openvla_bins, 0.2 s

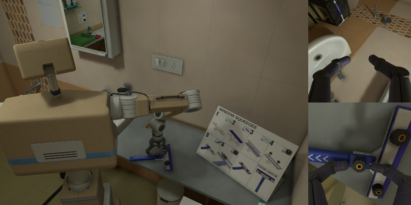R 20 315 1390, 0 82 57, 98 -11 14, 37, tips 0 -27 130, 0 26 130. L -715 -9 1431, -18 -6 98, -51 -85 -14, 35, tips 0 26 146, 0 -25 146. Base. Camera 1076, -1 -82 -57

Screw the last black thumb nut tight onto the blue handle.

128 128 128 127 107 114 76 128 128 128 128 128 128 128 128 128 128 128 128 71 128 128 128 128 128 128 128 128 128
